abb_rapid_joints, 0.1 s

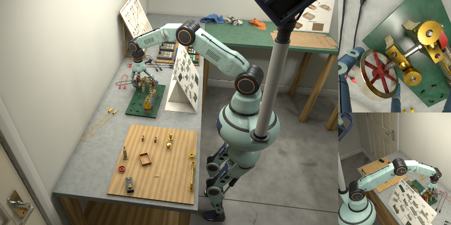R joints 21 54 62 1 62 -130, 591 -231 934, -5 0 -100, -32 95 2, 134, tips 0 -68 148, 98 56 127, -37 25 148. Torso joints 314. Base. Camera 266 1120 1853, 8 -76 -65, -99 -12 3
MoveAbsJ [20.8,53.8,62.1,0.8,62.2,-129.9], vmax, fine, tool0;
g_MoveTo 134.3;
Set_thumb [0.0,-68.0,148.3];
Set_index [97.9,56.3,126.6];
Set_middle [-36.7,25.2,148.2];
Set_torso [313.8];
Set_base [0.0,0.0,0.0];

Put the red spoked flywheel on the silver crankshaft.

MoveAbsJ [20.7,53.4,62.8,0.8,61.9,-129.8], vmax, fine, tool0;
g_MoveTo 119.5;
Set_thumb [0.0,-46.5,149.7];
Set_index [97.7,56.2,126.8];
Set_middle [-22.3,1.7,142.4];
Set_base [-0.2,0.0,0.0];
